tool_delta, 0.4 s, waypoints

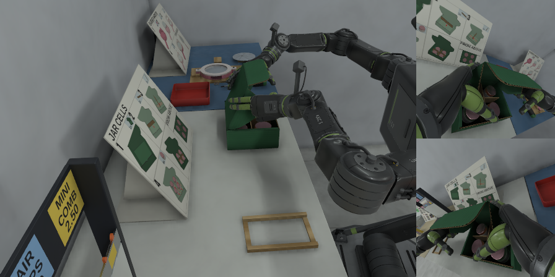R 128 475 1023, -1 38 -92, -99 9 5, 96, tips 11 -12 123, 25 137 104, 5 136 115, -10 41 66, -21 39 60. L 129 476 910, -1 38 92, 100 -7 4, 96, tips 11 12 123, 25 -137 105, 5 -136 116, -10 -40 66, -22 -39 60. Base. Camera 1453, -4 56 83, 100 7 0

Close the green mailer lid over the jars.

R470481505496501480500t500500501m498499503r500500500l500500499 L473520506503501518500t500500500i500500500m496503503r500500500l500500500 B500500500
